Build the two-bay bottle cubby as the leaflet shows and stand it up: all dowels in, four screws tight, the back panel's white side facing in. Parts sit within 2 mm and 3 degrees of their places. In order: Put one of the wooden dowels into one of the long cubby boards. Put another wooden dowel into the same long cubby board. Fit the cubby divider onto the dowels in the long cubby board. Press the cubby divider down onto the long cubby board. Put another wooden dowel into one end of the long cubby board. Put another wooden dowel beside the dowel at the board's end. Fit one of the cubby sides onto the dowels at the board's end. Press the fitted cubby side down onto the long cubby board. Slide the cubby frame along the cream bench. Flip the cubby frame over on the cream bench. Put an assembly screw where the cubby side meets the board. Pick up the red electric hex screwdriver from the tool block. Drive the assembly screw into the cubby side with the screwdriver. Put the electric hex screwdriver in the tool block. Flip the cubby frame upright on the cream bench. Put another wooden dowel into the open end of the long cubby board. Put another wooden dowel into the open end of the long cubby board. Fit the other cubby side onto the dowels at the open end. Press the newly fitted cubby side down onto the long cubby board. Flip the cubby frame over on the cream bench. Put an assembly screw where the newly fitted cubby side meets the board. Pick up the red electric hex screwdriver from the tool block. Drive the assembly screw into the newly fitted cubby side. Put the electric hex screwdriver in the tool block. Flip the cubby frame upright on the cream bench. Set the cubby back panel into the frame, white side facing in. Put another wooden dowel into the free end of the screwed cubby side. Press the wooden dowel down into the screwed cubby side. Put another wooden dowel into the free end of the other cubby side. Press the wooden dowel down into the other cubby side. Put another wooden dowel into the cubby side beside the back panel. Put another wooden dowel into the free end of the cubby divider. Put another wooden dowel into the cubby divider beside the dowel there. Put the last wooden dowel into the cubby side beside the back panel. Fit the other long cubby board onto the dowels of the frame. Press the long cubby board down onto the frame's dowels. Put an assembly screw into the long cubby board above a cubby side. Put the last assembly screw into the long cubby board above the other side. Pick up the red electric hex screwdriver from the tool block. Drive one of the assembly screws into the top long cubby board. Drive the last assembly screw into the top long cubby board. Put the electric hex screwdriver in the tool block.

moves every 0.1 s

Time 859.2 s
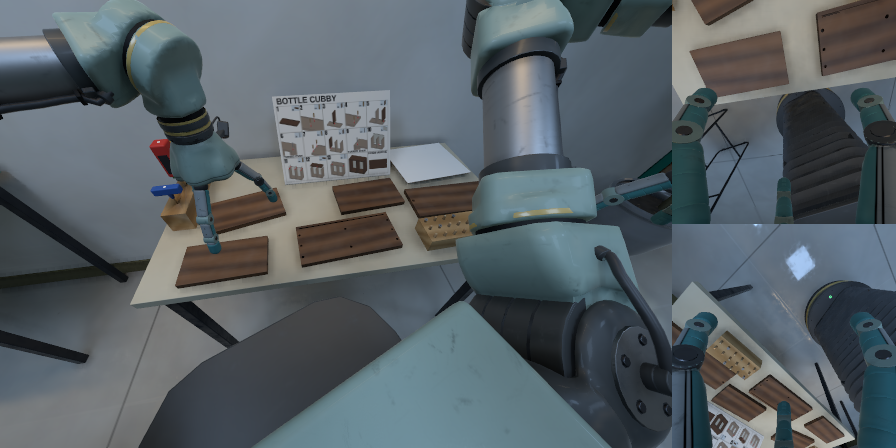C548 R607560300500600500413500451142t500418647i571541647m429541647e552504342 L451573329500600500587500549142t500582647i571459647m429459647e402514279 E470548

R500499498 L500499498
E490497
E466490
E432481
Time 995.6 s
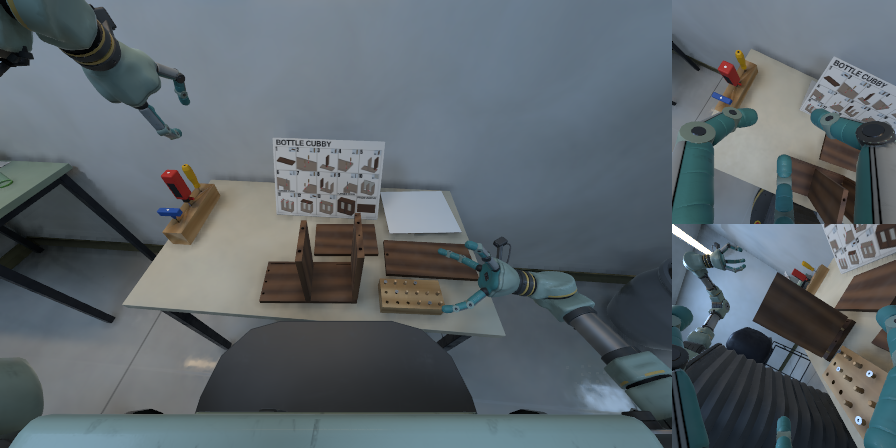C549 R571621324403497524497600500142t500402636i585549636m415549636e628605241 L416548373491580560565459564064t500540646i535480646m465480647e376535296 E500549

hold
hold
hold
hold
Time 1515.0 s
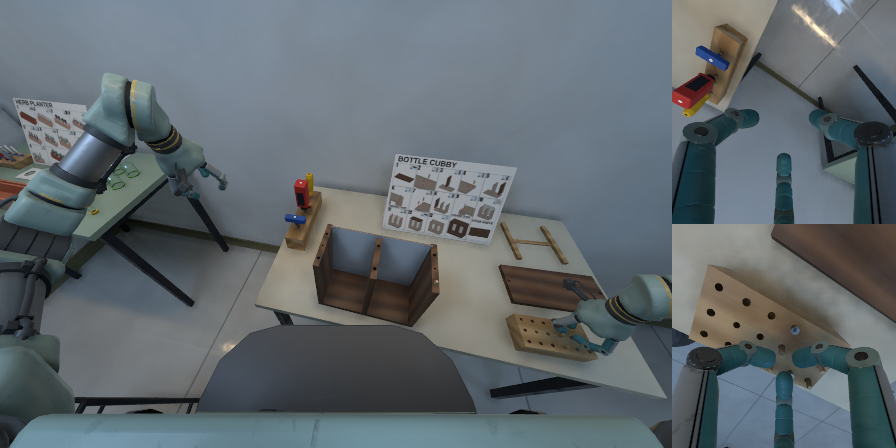C549 R658661297500600500598500482020t500482632i515509633m485509633e645556244 L416593371500595531439524424060t500538647i533481647m467481647e381569301 E500549

R498505498500499500500
R497511498
R498516497
R499516498
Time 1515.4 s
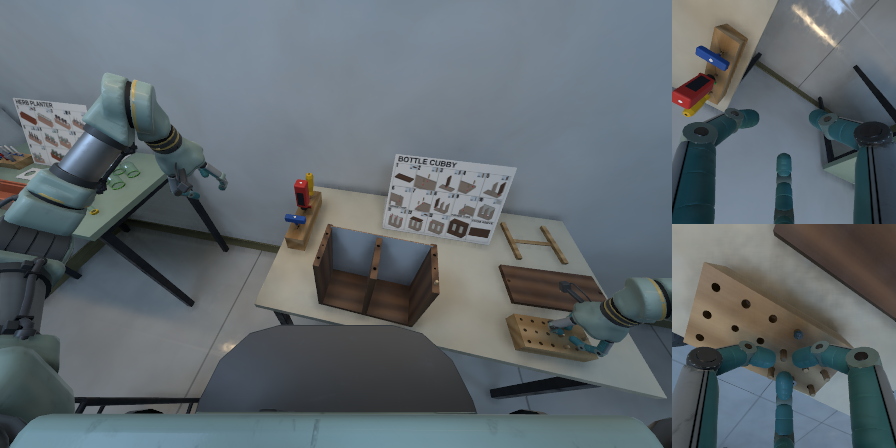C549 R658665296500600500598500483020t500482632i515509633m485509633e645557246 L416593371500595531439524424060t500538647i533481647m467481647e381569301 E500549

R499512498
hold
hold
hold
hold
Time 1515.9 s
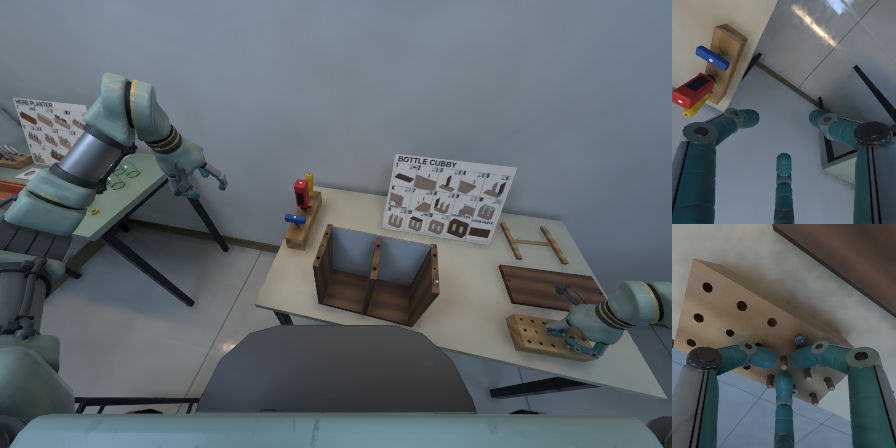C549 R658668296500600500598500483020t500482632i515509633m485509633e645558248 L416593371500595531439524424060t500538647i533481647m467481647e381569301 E500549

Rt500505500i496497500m504497500
hold
Rt500505500i495497500m505497500
Rt500504500i495498500m505497500
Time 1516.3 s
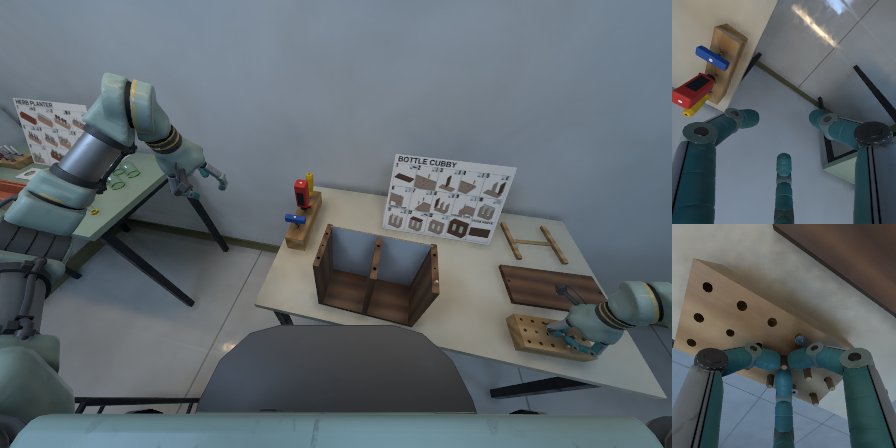C549 R658668296500600500598500483009t500487632i511506633m489506633e645558248 L416593371500595531439524424060t500538647i533481647m467481647e381569301 E500549

Rt500504500i495498500m505497500
Rt500504500i495497499m505497499
Rt500500499i499499499m501500499
Rt500508494i489493490m512493490
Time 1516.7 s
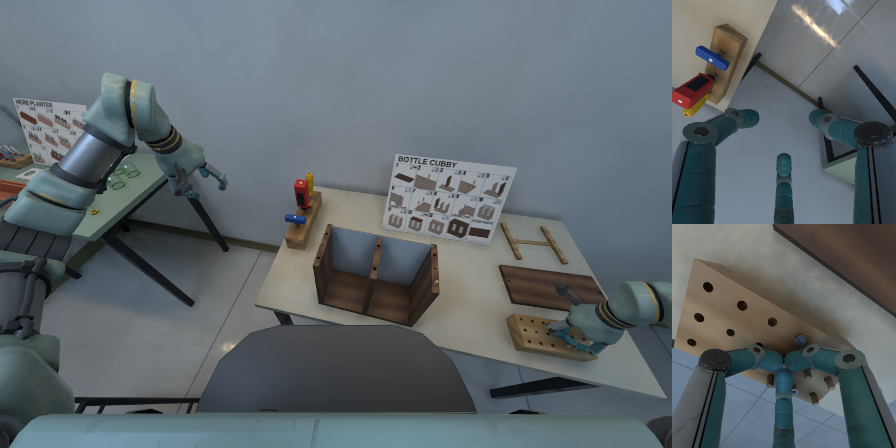C549 R658668296500600500598500483004t500489633i509505633m492505633e645558248 L416593371500595531439524424060t500538647i533481647m467481647e381569301 E500549

Rt500516487i479488478m521488478
Rt500521481i473485468m527485468
R499493499i473485469
R499483499t500520482
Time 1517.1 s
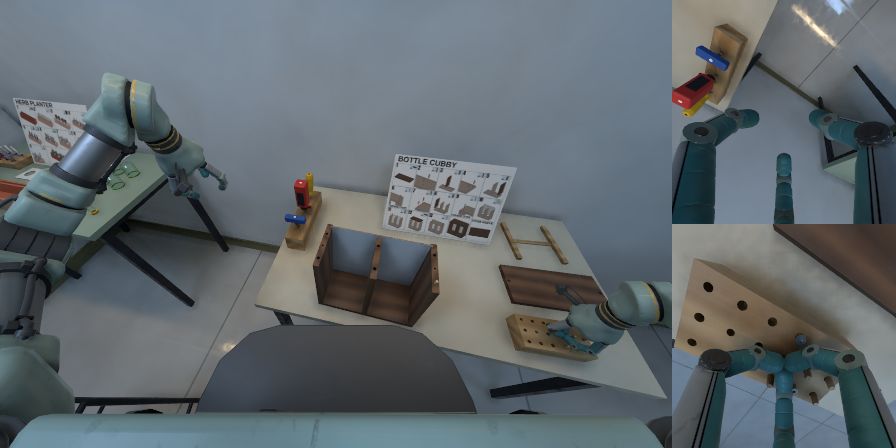C549 R658667296500600500598500483002t500491632i508505632m492505632e645558248 L416593371500595531439524424060t500538647i533481647m467481647e381569301 E500549

R499470500
R498459500500499500500
R496452501
R493451501500498500500
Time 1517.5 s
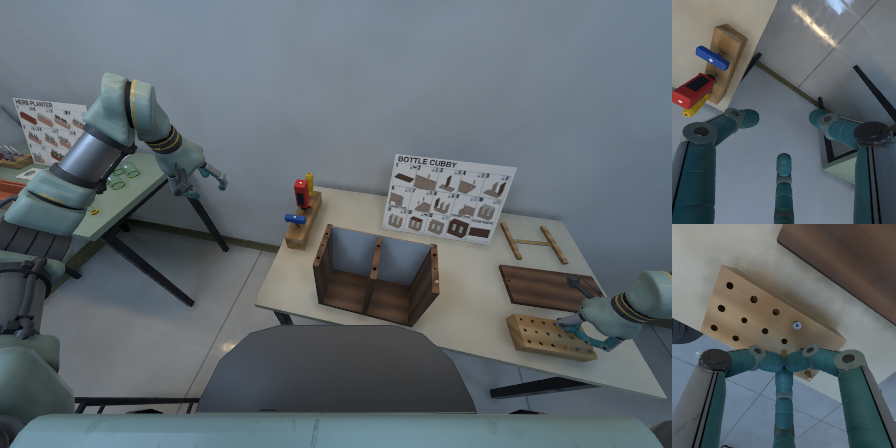C549 R657655296500600500599500483002t500491632i508505632m492505632e645555241 L416593371500595531439524424060t500538647i533481647m467481647e381569301 E500549

R489451502500497500500
R485453503500496500500
R480454505500495500500
R475454506500493500500
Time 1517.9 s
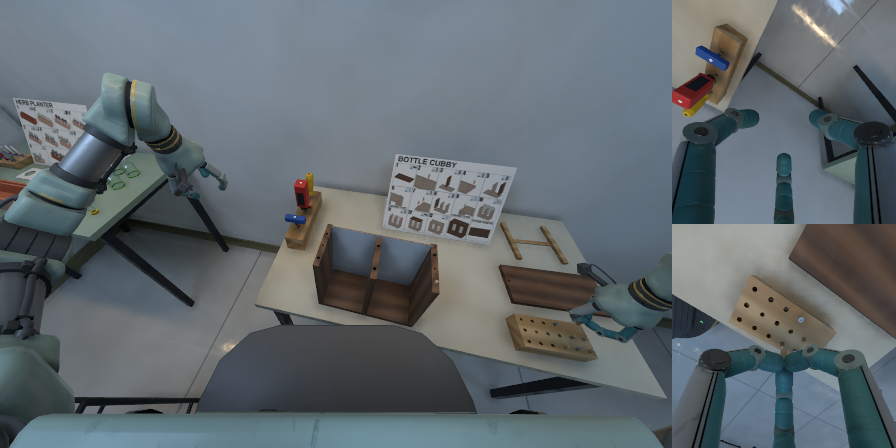C549 R653641298500600500599500488002t500491632i508505632m492505632e646552234 L416593371500595531439524424060t500538647i533481647m467481647e381569301 E500549

R470455508500492500500
R467458509500491500500
R465462510500491501500
R464466510500491501500
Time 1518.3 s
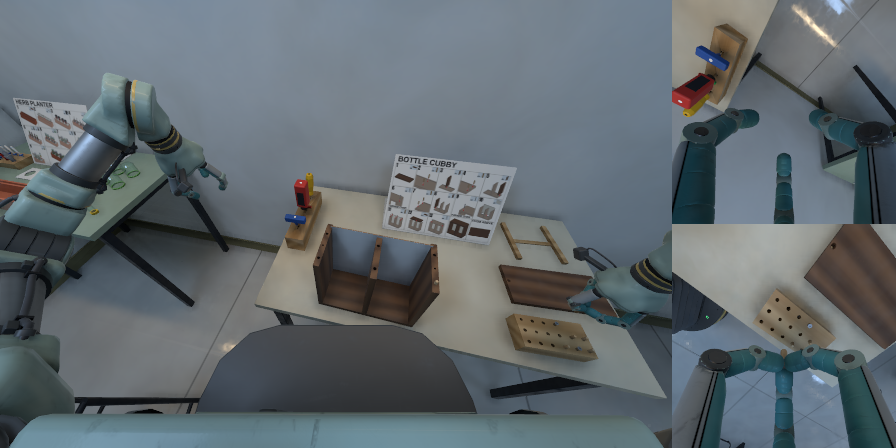C549 R643628301500600501600500497002t500491632i508505632m492505632e646550232 L416593371500595531439524424060t500538647i533481647m467481647e381569301 E500549

R460467511499490501500
R456468513499488500500
R454469513500488500500
R455472513500488500500
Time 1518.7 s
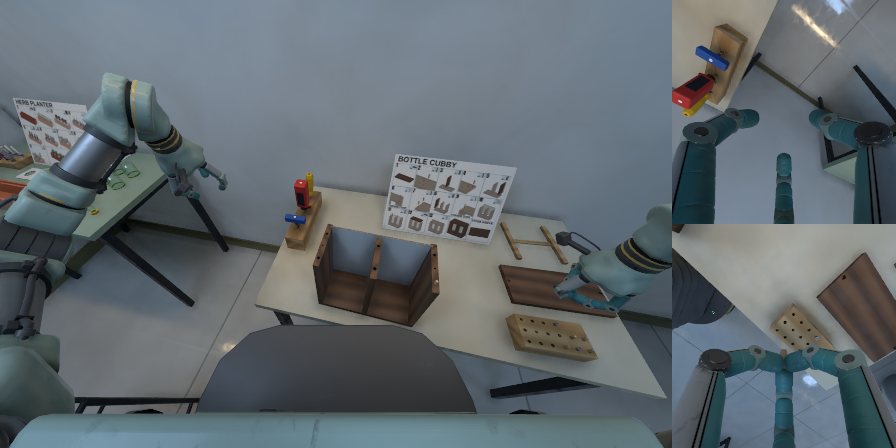C549 R630619305500600500600500510002t500491632i508505632m492505632e646550236 L416593371500595531439524424060t500538647i533481647m467481647e381569301 E500549

R455475513500488500500
R452476514500488500500
R450477514500487500500
R450478514500487500500
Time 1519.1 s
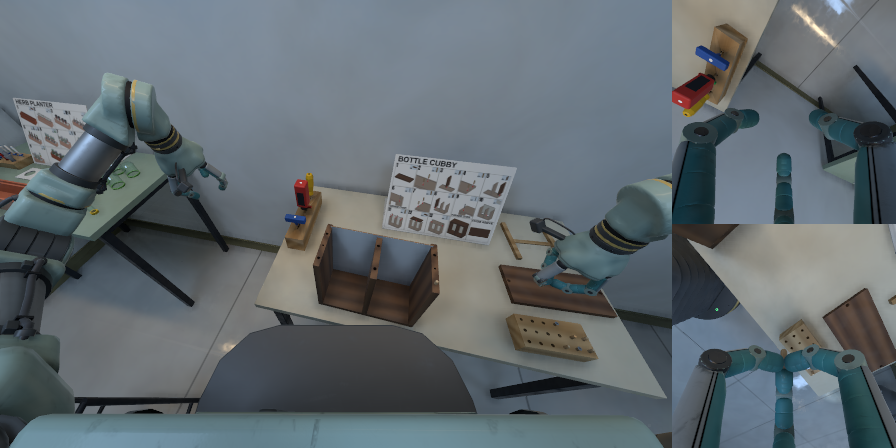C549 R615612310500600500597500523002t500491632i508505632m492505632e645551244 L416593371500595531439524424060t500538647i533481647m467481647e382569301 E500549

R450479514500487500500e494498542 Le501500501
R450481514500487500500e492497545
R448482515500487500500e489495547
R447483515500486500500e486494551
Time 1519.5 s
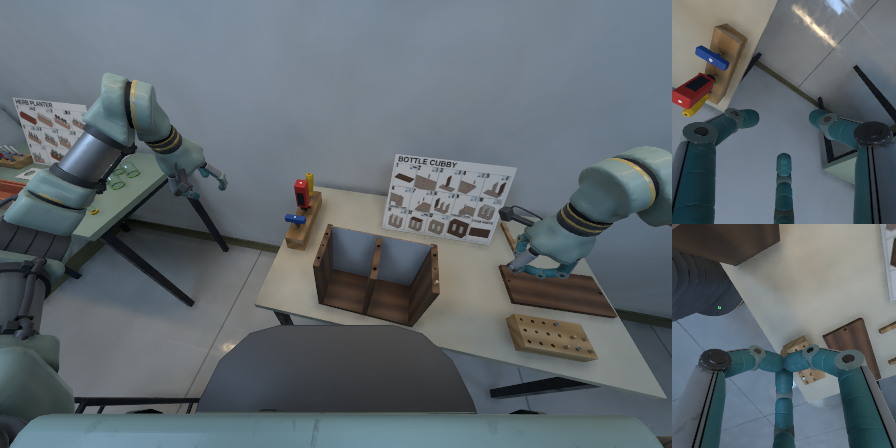C549 R600606315500600500593500536002t500491632i508505632m492505632e643550257 L416593371500595531439524424060t500538647i533481647m467481647e381569301 E500549

R447484515500486501500
R449485514500487501500
R449487515500487500500
R446487515500486500500
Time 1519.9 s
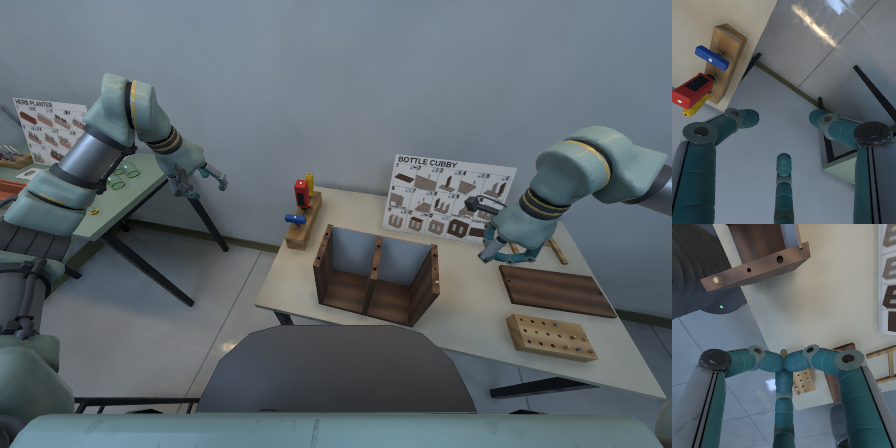C549 R584602320500600500587500550002t500491632i508505632m492505632e639548273 L416593371500595531439524424060t500538647i533481647m467481647e382569301 E500549

R445488516500485500500
R447489515500486501500
R448491515500486501500
R446491515500486500500
